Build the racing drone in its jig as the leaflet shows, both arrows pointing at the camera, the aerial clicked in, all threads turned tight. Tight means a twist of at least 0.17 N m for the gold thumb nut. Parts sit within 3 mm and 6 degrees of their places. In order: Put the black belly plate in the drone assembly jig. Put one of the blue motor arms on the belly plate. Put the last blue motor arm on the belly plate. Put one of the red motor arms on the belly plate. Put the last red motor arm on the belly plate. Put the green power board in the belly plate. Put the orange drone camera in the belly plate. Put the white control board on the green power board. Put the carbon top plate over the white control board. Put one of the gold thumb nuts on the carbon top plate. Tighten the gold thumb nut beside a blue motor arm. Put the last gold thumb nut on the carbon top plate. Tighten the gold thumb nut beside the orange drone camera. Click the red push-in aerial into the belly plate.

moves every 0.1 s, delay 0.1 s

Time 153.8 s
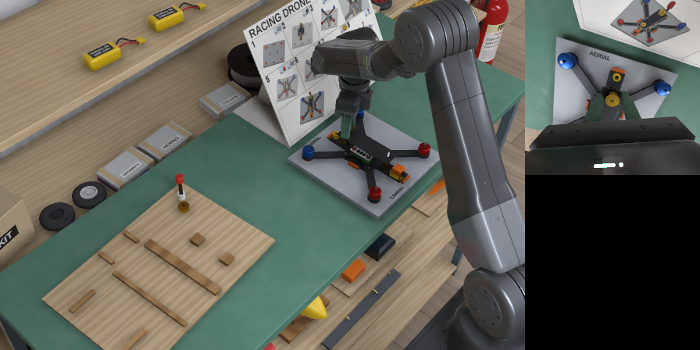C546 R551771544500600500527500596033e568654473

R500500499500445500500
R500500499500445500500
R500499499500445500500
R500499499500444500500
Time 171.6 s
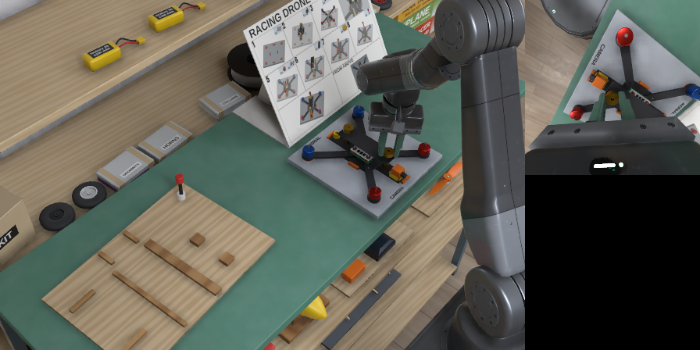C546 R572769524499600499400499508022e580642463

R501501499500542500500
R501501499500551500500
R501501499500555500500
R501501499500555499500
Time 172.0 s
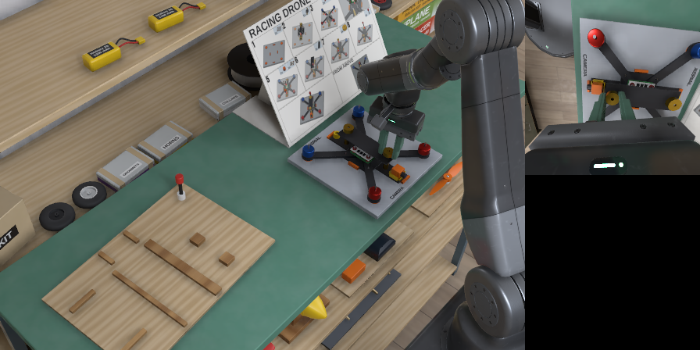C546 R572769524499600500421500561022e580642462

R501501500500555499500
R501501500500556500500
R501501500500556500500
R501501500500556500500
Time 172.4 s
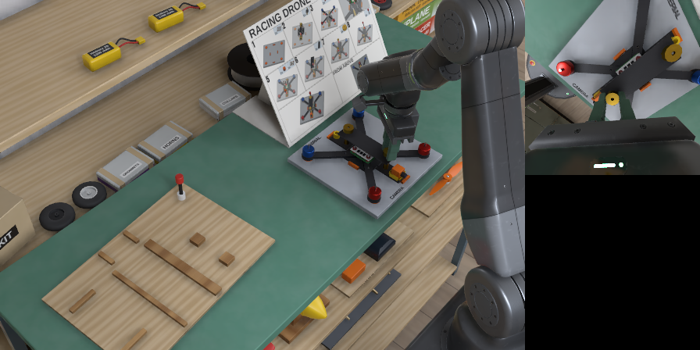C546 R572769524499600500491500600022e580642462

R501501500500556500500
R501501500500555500500
R500501500500555500500
R500501500500556500500
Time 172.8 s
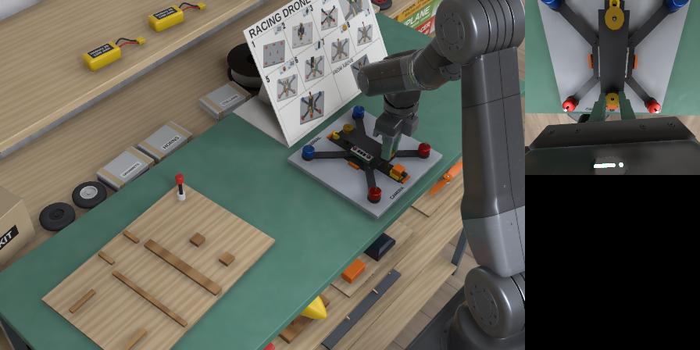C546 R573769524500600500567500574022e580642462

R500501500500556500500
R501501500500556500500
R501501500500555500500
R501501500499555500500
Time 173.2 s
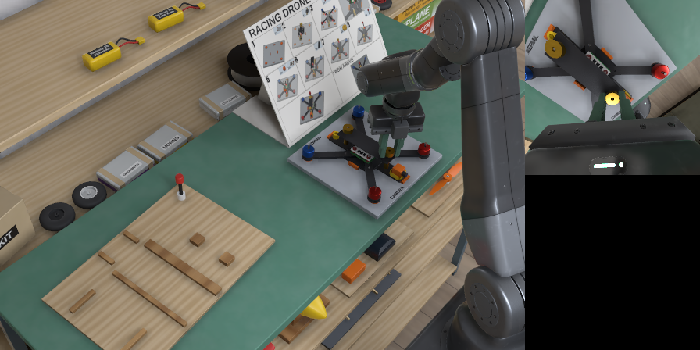C546 R573769524500600500600500500022e580642462

R501501500500556500500
R501500499500556500500
R501500499500556500500
R501500499500556500500
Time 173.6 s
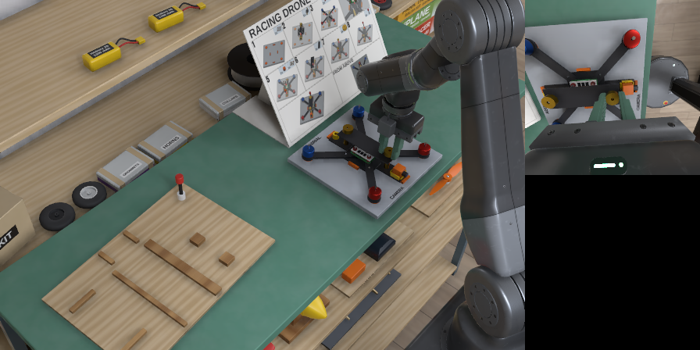C546 R572769524500600499568500427022e580642462

R501500499500555500500
R501500499500555500500
R501500499500555500500
R501500498500554500500
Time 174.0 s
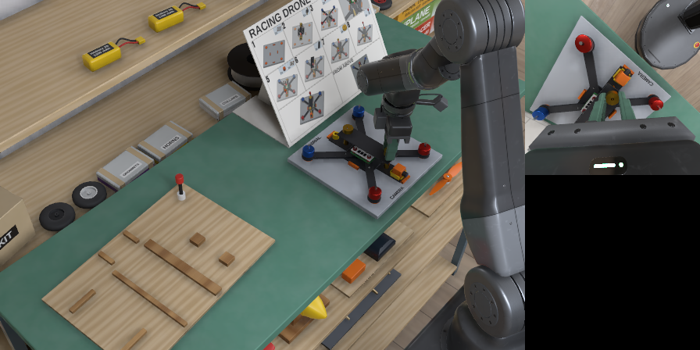C546 R572769524500600500492499400022e580642463

R501500498500546500500
R501500498499535500511
R501500498499520500500
hold
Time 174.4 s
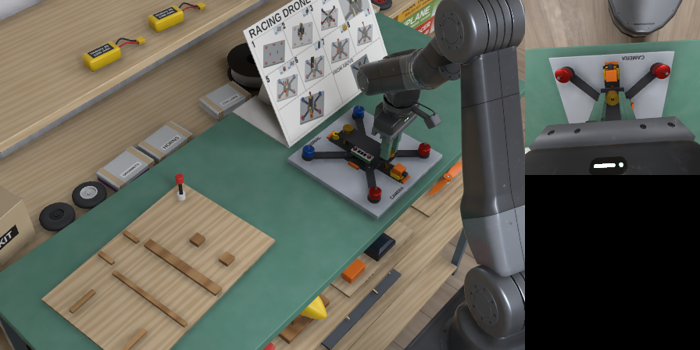C546 R572769524499600500431499428022e580642463

R500499499500501500500
R500499499500498500500
R500499499500486500500
R500499499500472500500
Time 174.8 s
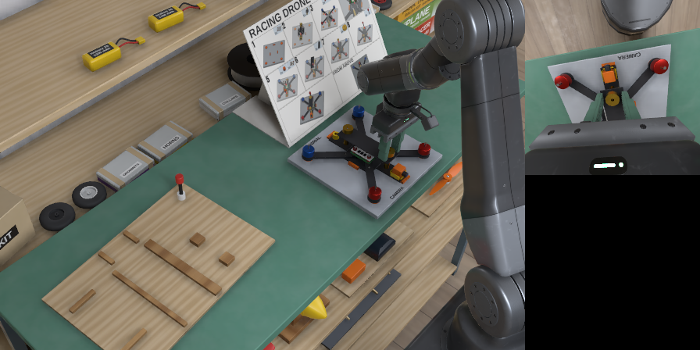C546 R573770524500600499427499431033e580642463

R500499499501458500500
R500499499501449500500
R501499498500446500500
R501499498500445500500
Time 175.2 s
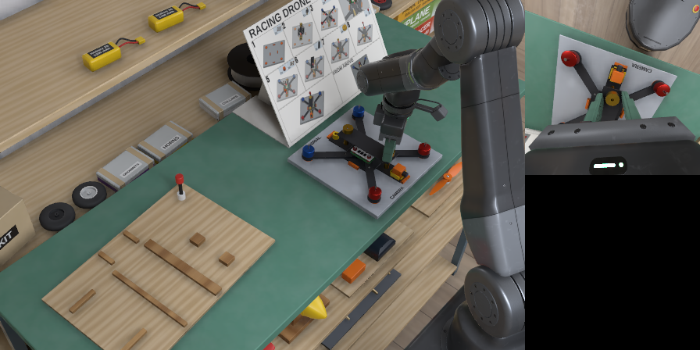C546 R573770524500600500477500403033e580642463

R500499499500445501500
R500499499500445500500
R500500499500445500500
R500499499500444500500
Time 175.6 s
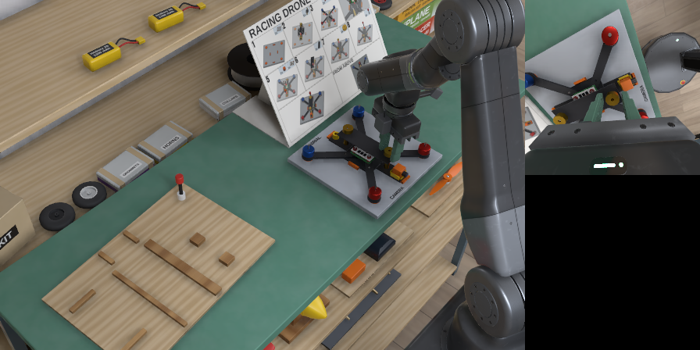C546 R573769524500600499556499417033e580642463

R500499499500444500500
R500499498500445500500
R500499498500445500500
R501499499500445500500
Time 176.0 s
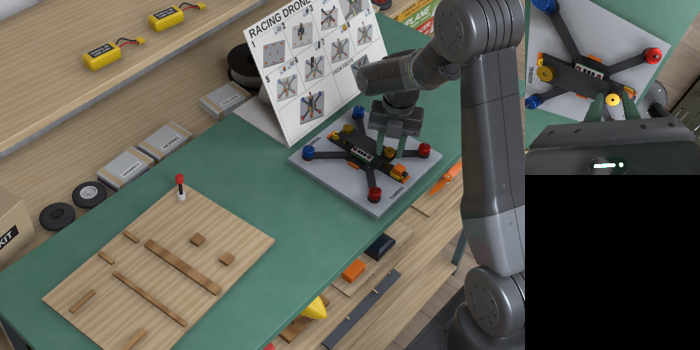C546 R573770524500600500599500486033e580642462

R501499499500445500500
R500500499500445500500
R500499499500445500500
R500499499500444501500
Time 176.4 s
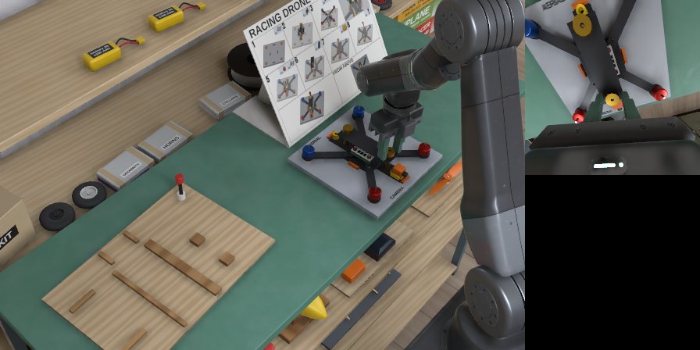C546 R573770524500600500577500563033e580642462

R500499499500444501500
R500499499500445500500
R500499499501445500500
R500499499501445500500
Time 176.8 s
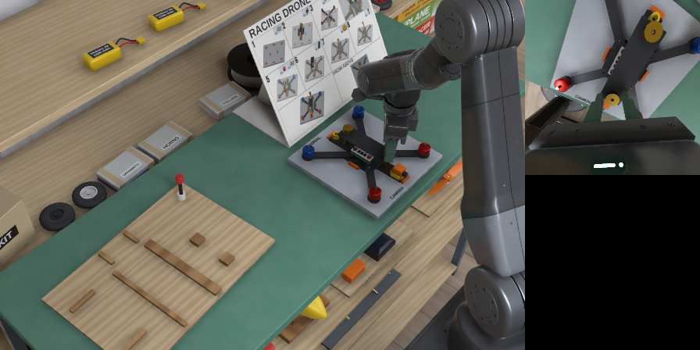C546 R573769524500600499505501600033e580642463

R501499498500445500500
R501500498500445500500
R500500499500445501500
R500499499500446500500
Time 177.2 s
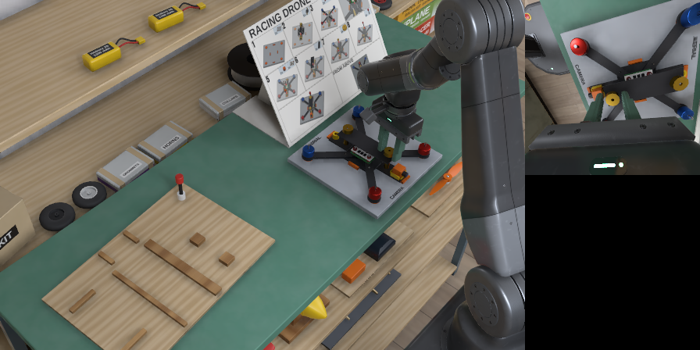C546 R573770524500600500430500571033e580642463

R500499499501453500500
R500499499501464501500
R500499499500480500500
hold
